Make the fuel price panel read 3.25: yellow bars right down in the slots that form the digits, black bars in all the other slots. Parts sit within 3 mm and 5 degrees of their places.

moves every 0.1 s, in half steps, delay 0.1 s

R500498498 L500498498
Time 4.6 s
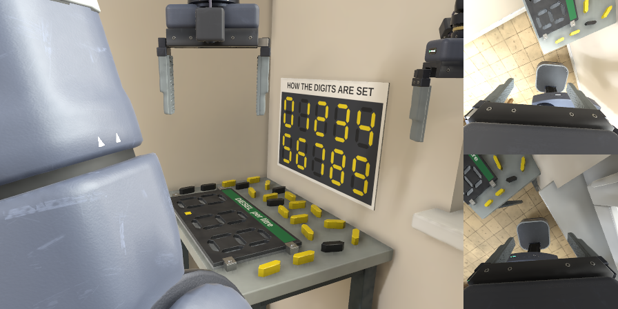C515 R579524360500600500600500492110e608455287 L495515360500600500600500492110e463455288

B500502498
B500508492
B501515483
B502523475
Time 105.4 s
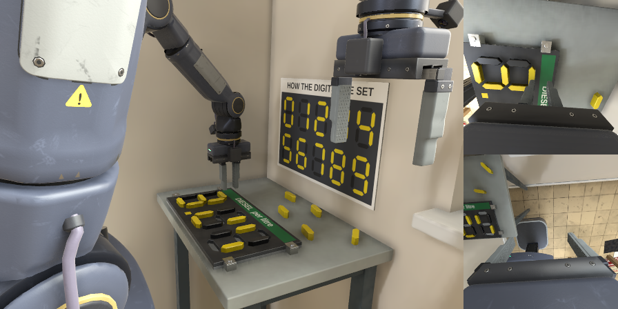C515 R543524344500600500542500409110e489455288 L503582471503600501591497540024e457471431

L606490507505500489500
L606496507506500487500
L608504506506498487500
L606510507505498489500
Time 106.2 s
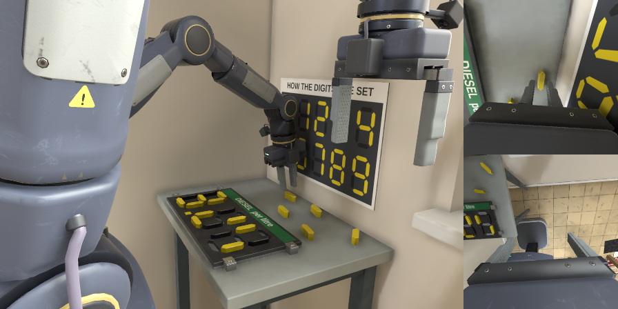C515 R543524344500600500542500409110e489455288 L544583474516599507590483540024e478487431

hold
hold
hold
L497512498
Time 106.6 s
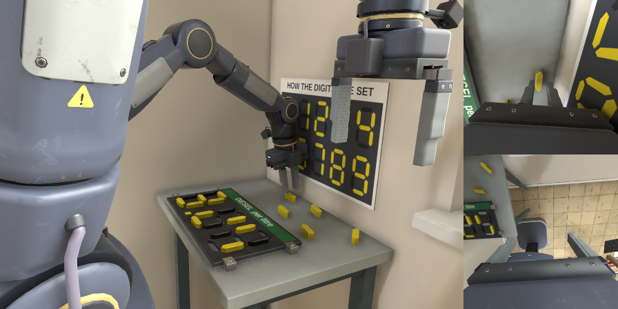C515 R543524344500600500542500409110e489455287 L545585474517598507590482540024e479488431

L497524498
L497522498
L497512501
hold
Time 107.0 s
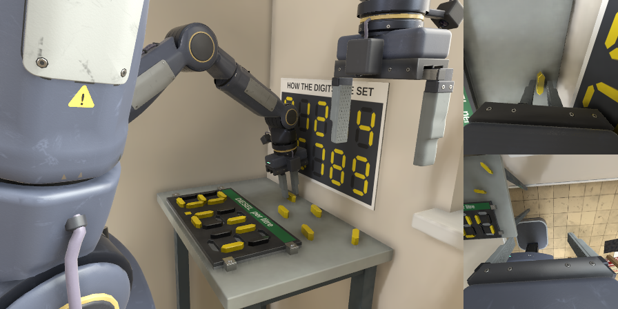C515 R543524344500600500542500409110e489455288 L545589474517598507590482540024e479490432

L498500499
L498500499500500500476
hold
hold
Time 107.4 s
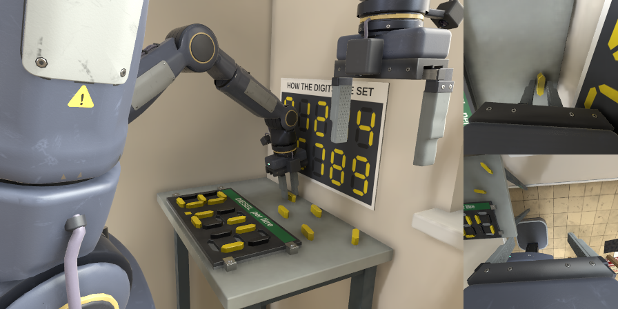C515 R543524344500600500542500409110e489455288 L545589474517598507590482540024e480491432

hold
hold
hold
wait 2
L498480499
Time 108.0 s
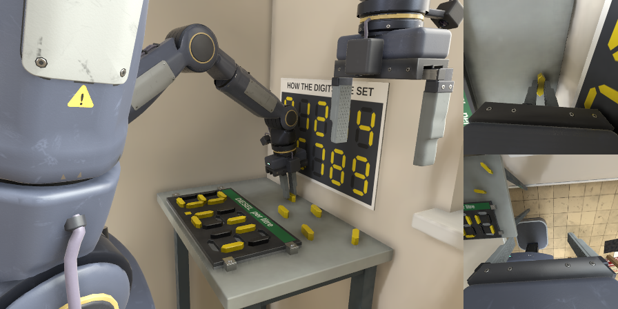C515 R543524344500600500542500409110e489455288 L545589474517598507590482540013e480491432

L496460495
L479454481
L460460463501500503500
L439470444498500506500
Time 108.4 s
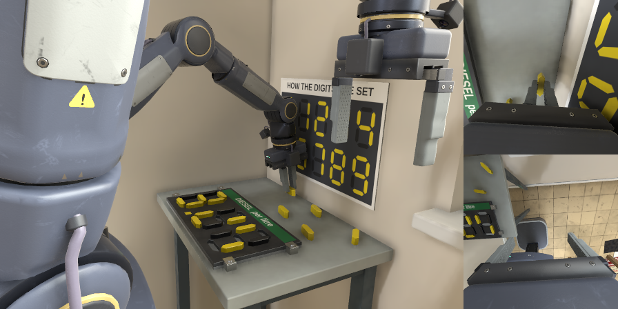C515 R543524344500600500542500409110e489455288 L542582472517598507590482540013e475483429

L424480431497500508500e453440473
L420490426497500508500
L418498425495500507500
L417506424495500507500
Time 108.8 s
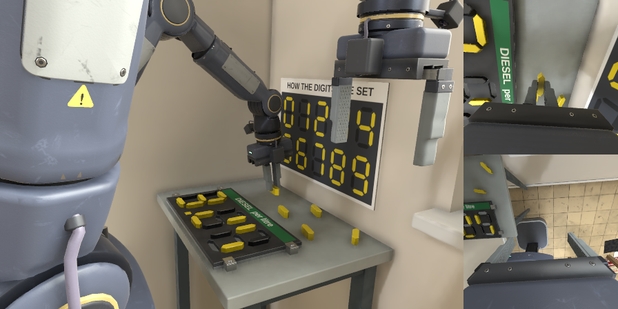C515 R543524344500600500542500409110e489455288 L528579459513599506590486540013e467473424

L418510425497502508500
L434512438498502506500
L450514453498500503500
L471516475
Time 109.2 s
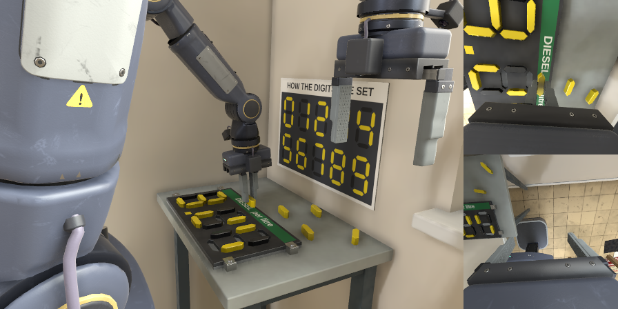C515 R543524344500600500542500409110e489455288 L512581444508600504591491540013e459465418

L488514492499500502500
L498508499
hold
hold
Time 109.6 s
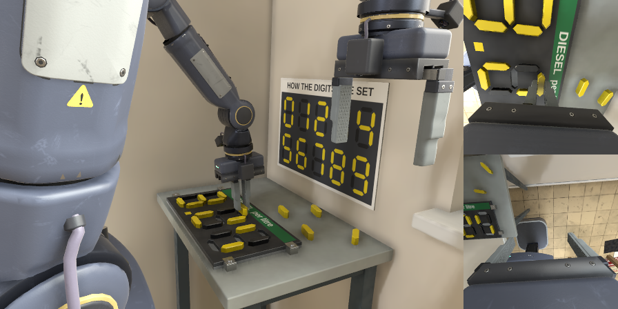C515 R543524344500600500542500409110e489455288 L509584441507600503591492540013e459465418

hold
L499504502
L499508502499500502500
L498512499
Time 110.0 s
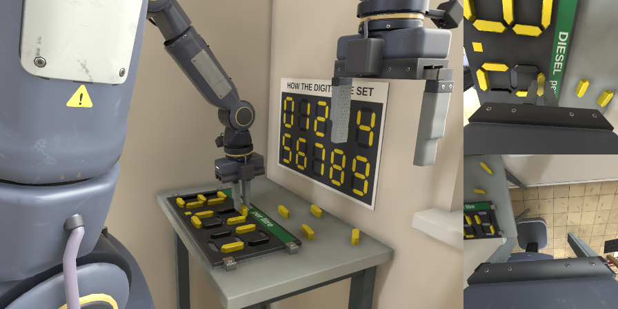C515 R543524344500600500542500409110e489455288 L509585441507600503591493540013e459465418

L498512499
L498512499
L498510499500500500510
L498506499500500500509
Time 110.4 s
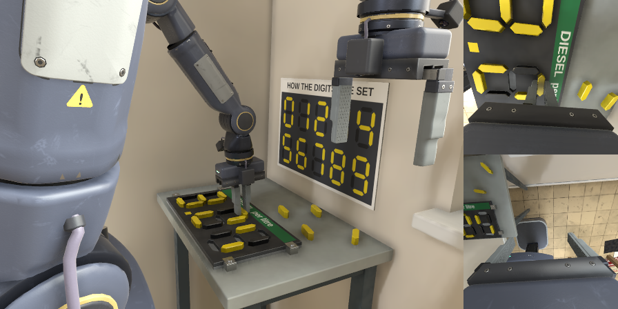C515 R543524344500600500542500409110e489455288 L509587441506600502591493540013e462467419

hold
hold
hold
hold
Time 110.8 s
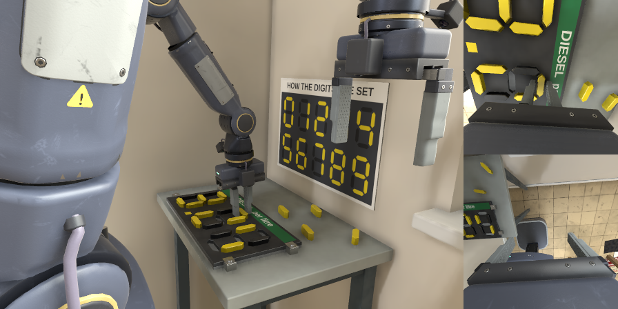C515 R543524344500600500542500409110e489455288 L509588441506600502591493540022e462467419

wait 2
L498482499
L503468499
L525470505500504500500
L555480516499508504500
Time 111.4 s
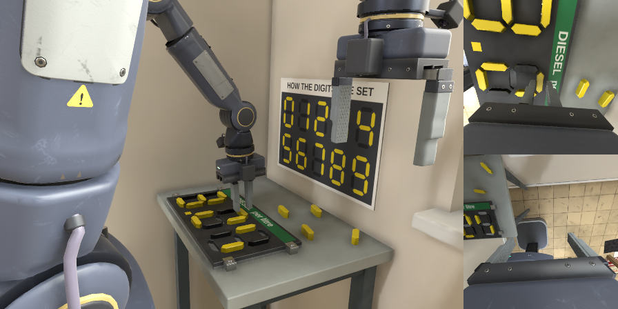C515 R543524344500600500542500409110e489455288 L511583441506600502592493539022e461466418

L585490524498512506500
L603498527497516508500
L591508523498516506500
L568514517499512504500
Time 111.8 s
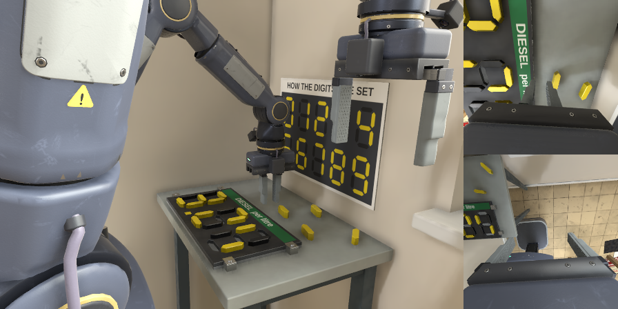C515 R543524344500600500542500409110e489455288 L529583446501600500595499530022e470473420

L535514509
L511512502
L500506500
hold
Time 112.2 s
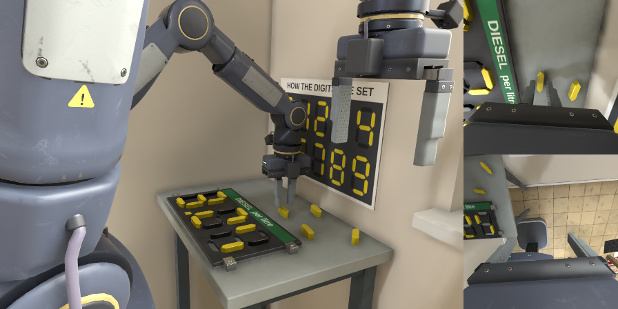C515 R543524344500600500542500409110e489455288 L536586448500600500596500527022e478481421

hold
L497512498
L497522498500500500478
L498518499
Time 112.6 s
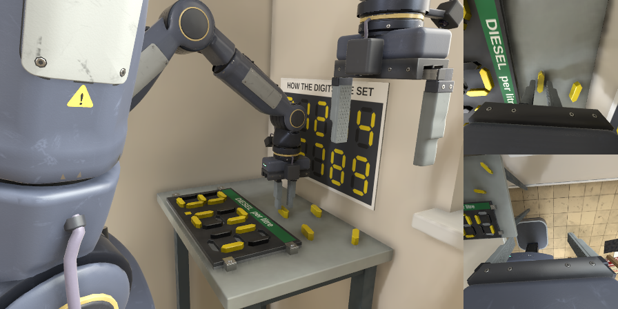C515 R543524344500600500542500409110e489455288 L536588448500600500596500527022e478481421

L500508500
hold
hold
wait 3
L498480499
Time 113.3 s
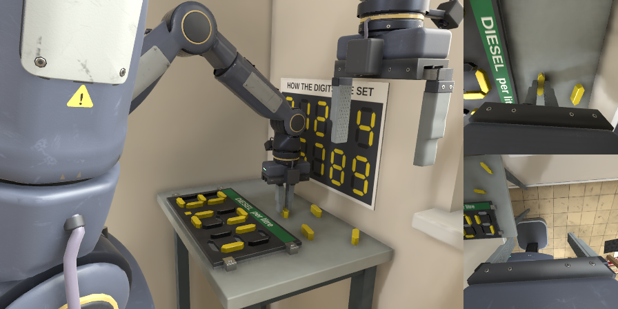C515 R543524344500600500542500409110e489455288 L536589448500600500596500527013e480482422

L492462497
L470454491500498500500
L440462481500494500500
L409470469500490500500
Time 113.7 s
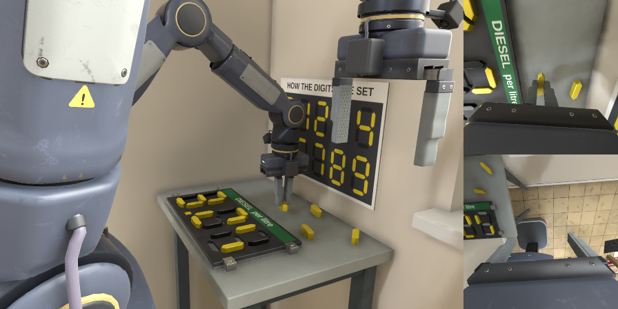C515 R543524344500600500542500409110e489455288 L533583447500600500596500527013e476478420

L388484462500488500500
L377496460500488500500
L383506461499488502500
L400512465499490502500
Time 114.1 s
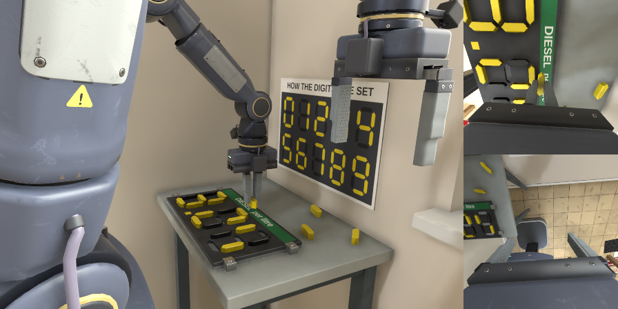C515 R543524344500600500542500409110e489455288 L511580440501600500594499535013e460465417

L427514476500494500500
L460514487
L486514495
hold
